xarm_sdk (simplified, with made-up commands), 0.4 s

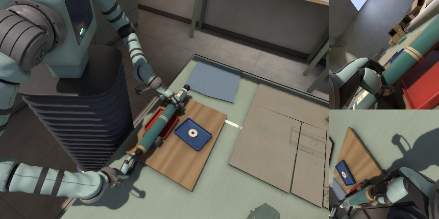R 243 -305 64, 49 87 1, 17 -9 -98, 29, tips 13 18 104, 18 60 105, 3 59 105. L 389 -46 70, 37 -21 -91, -79 45 -42, 38, tips 12 -14 104, 17 -65 105, 3 -66 105. Base. Camera 336 -618 753, 2 63 -78, 100 1 3
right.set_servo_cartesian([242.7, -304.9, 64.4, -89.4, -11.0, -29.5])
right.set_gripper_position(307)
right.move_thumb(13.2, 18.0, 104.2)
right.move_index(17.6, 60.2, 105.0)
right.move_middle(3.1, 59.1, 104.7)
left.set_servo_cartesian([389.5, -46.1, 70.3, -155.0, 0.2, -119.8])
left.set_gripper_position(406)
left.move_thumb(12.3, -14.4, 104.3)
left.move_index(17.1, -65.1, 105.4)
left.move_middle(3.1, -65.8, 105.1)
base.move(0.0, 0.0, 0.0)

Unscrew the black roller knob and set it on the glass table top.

right.set_servo_cartesian([240.9, -306.1, 64.8, -90.3, -62.7, -29.3])
right.set_gripper_position(154)
right.move_thumb(13.1, 32.1, 101.3)
right.move_index(17.0, 49.8, 103.3)
right.move_middle(4.1, 54.8, 104.0)
left.set_servo_cartesian([389.5, -45.4, 67.2, -155.1, 0.1, -119.7])
left.set_gripper_position(252)
left.move_thumb(16.6, -53.4, 88.6)
left.move_index(17.4, -37.1, 96.5)
left.move_middle(3.4, -49.8, 100.2)
base.move(0.0, 0.1, 0.0)
